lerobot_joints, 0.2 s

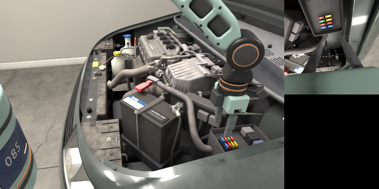R joints -20 68 -30 74 -142 -48 -20, 691 32 851, 0 0 -100, 0 -100 0, 50. Torso joints 225. Camera 414 -361 1240, 11 84 -53, 99 -15 -2
{"j1.pos": -19.6, "j2.pos": 68.1, "j3.pos": -29.6, "j4.pos": 74.0, "j5.pos": -141.5, "j6.pos": -47.8, "j7.pos": -20.5, "grip.pos": 62, "t1.pos": 225.2}

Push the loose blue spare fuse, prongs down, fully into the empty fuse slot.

{"j1.pos": -19.4, "j2.pos": 68.2, "j3.pos": -29.6, "j4.pos": 73.7, "j5.pos": -141.5, "j6.pos": -47.9, "j7.pos": -20.5, "grip.pos": 62, "t1.pos": 225.2}
